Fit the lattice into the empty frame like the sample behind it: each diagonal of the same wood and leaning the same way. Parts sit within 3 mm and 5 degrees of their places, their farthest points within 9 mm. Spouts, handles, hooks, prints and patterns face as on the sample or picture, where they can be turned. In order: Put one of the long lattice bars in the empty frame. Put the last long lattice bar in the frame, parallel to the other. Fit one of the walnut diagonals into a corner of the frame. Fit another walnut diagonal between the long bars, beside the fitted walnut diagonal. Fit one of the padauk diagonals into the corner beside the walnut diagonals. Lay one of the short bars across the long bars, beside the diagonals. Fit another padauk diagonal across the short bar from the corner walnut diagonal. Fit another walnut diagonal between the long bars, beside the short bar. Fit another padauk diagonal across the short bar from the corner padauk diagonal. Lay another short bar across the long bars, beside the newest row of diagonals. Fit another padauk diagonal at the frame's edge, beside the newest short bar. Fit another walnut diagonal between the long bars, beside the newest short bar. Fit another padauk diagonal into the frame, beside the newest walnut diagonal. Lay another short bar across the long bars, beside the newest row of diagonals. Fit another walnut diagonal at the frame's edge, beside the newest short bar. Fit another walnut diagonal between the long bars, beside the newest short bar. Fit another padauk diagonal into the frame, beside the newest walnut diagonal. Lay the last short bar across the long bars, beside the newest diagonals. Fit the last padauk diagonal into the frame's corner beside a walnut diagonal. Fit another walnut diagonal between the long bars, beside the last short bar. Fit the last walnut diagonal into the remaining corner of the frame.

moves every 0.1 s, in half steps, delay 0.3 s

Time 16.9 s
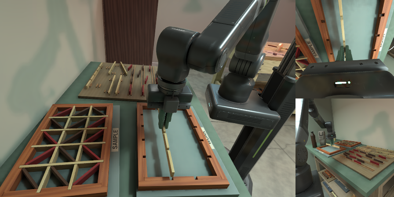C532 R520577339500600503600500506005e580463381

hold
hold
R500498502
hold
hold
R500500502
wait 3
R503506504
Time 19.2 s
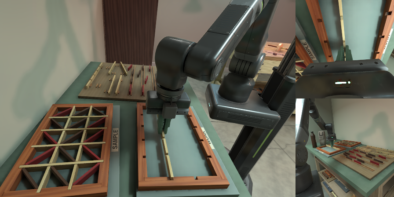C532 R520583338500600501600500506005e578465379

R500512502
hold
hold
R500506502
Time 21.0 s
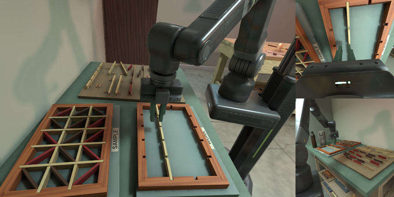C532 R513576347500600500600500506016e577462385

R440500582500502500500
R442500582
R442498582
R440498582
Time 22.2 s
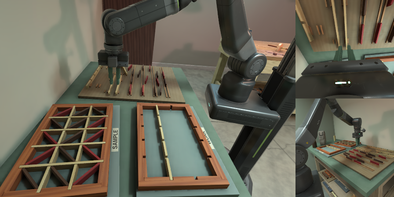C532 R472575401500600499600500504016e553471408

R442500582500502502500
R442502582
R443502580
R451504566
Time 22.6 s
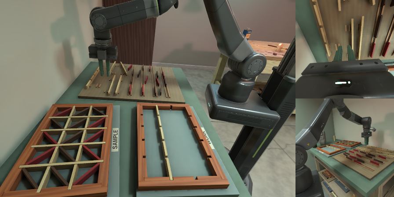C532 R459575418501600500600499503016e543479415

R462506552
R475508534
R487506520500502500500
R495502509
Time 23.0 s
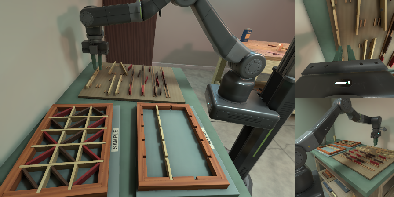C532 R446576435500600500600500502016e534489423

hold
hold
hold
R502498502
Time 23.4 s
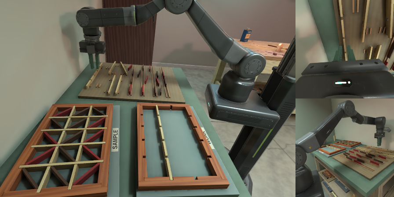C532 R442578440501600500600499501016e530495426

R502506502
R502522502
R502532500
R500532500
R502522500
hold
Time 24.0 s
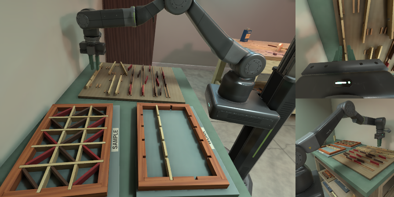C532 R442581441501600500600499501016e529496426

hold
hold
R500498502500500502484
hold
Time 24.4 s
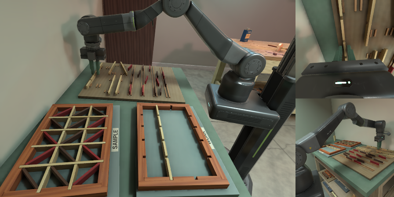C532 R442585440501600500600499501016e529497426

hold
hold
hold
hold
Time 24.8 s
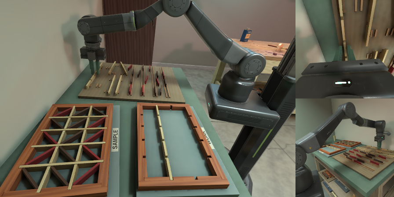C532 R442585441500600500600500501014e529497426

R502486500
R502466500
R513454490
R532456471
R551466448
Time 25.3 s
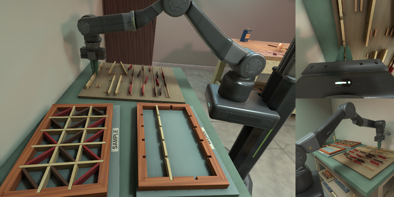C532 R442584441500600500600500501005e529497426

R564478429500498500500
R573488422
R575494420
R575496422500498498500
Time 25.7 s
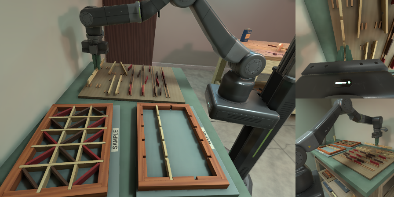C532 R447576434499600500600501501005e535487423

R575498422
R575498422
R575498422502500500500
R575498422
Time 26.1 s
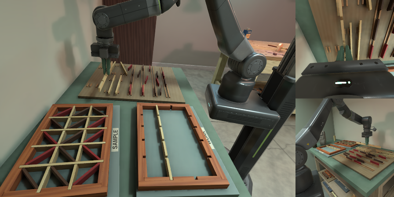C532 R463574417500600501600500502005e547474415

R575498420500498500500
R575498422
R575498422
R575498422
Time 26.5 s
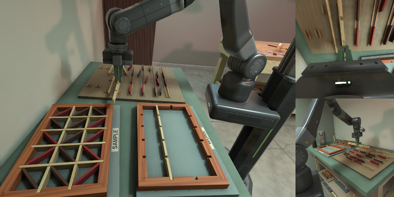C532 R480574399500600502600500503005e558466407

R575498422500498498500
R573498422
R575498422500498500500
R575498422
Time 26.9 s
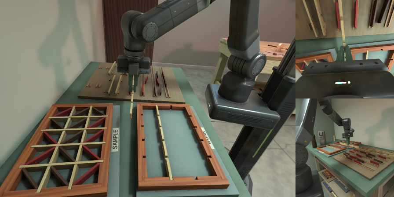C532 R496574381500600502600500503005e569461400

R575498422
R573500424
R573502424500498500500
R568504429
